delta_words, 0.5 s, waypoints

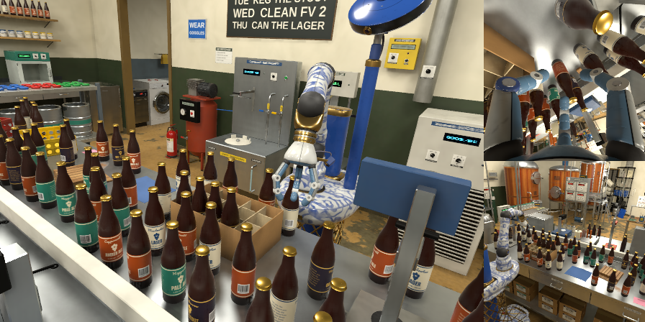R 157 363 729, -14 93 -34, -24 -36 -90, 56, tips 0 -36 146, 31 18 147, -31 18 147. Base. Camera 632, 2 34 94, 100 -5 0

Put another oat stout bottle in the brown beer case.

R right 96 up 4 near 37 tipnear 4 ccw 10 tipright 2 open 1i500500500m500500500 B500500500
